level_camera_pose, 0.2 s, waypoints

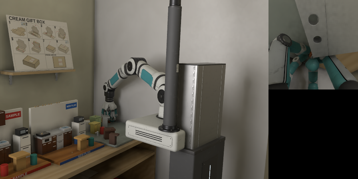R -167 509 1969, 0 99 14, -61 -11 79, 28, tips 0 -23 133, -13 4 121, 13 18 146, 12 -17 93, -21 -7 147. Base. Camera 534, 0 14 99, 100 -3 0
R458627742500599514439489579028t500500500i500500500m500500500r500500500l500500500 B500500500

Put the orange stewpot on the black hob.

R458627742500599514439489579024i498501498m497496500r500500501l505502500
